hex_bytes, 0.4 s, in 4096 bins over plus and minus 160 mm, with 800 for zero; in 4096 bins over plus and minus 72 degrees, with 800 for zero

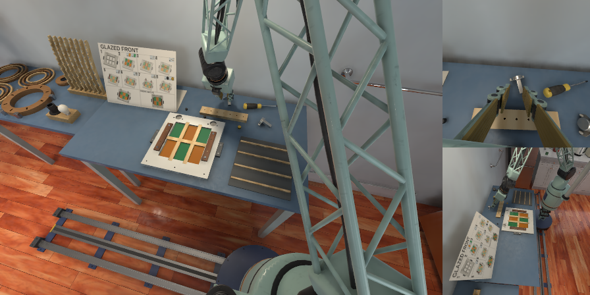R 21 645 775, 16 86 48, 95 0 -32, 38. Base. Camera 1581, 0 82 57, 100 0 0

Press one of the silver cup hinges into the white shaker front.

89D8C388E86983973DC87800800800
